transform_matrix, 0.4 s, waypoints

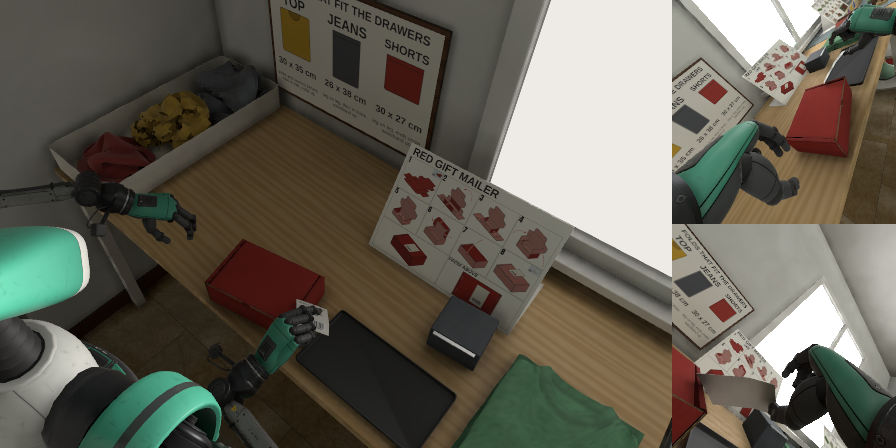R 422 -200 930, 82 -43 -39, 43 -1 90, 26, tips 15 18 124, 15 75 125, 7 44 74, -10 40 66, -22 39 59. L 456 189 943, 14 -16 -98, -63 75 -21, 40, tips 15 -19 124, 24 -74 125, 6 -74 126, -10 -40 66, -21 -39 60. Base. Camera -21 -493 1854, 57 31 -76, 49 -87 1
right matrix: 0.389 0.426 0.817 0.422 0.904 -0.007 -0.427 -0.200 -0.177 0.905 -0.388 0.930; gripper: 0.026; thumb: 0.015 0.018 0.124; index: 0.015 0.075 0.125; middle: 0.007 0.044 0.074; ring: -0.010 0.040 0.066; little: -0.022 0.039 0.059
left matrix: -0.765 -0.629 0.139 0.456 -0.644 0.747 -0.162 0.189 -0.002 -0.213 -0.977 0.943; gripper: 0.040; thumb: 0.015 -0.019 0.124; index: 0.024 -0.074 0.125; middle: 0.006 -0.074 0.126; ring: -0.010 -0.040 0.066; little: -0.021 -0.039 0.060
base: 0.000 0.000 0.000

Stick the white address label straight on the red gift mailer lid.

right matrix: 0.389 0.426 0.817 0.420 0.904 -0.006 -0.427 -0.200 -0.177 0.905 -0.387 0.929; thumb: 0.014 0.018 0.124; middle: 0.007 0.043 0.073; little: -0.021 0.039 0.059
left matrix: -0.765 -0.629 0.138 0.456 -0.644 0.747 -0.162 0.189 -0.001 -0.213 -0.977 0.943; thumb: 0.016 -0.019 0.125; index: 0.024 -0.075 0.125; ring: -0.010 -0.040 0.067; little: -0.021 -0.038 0.059
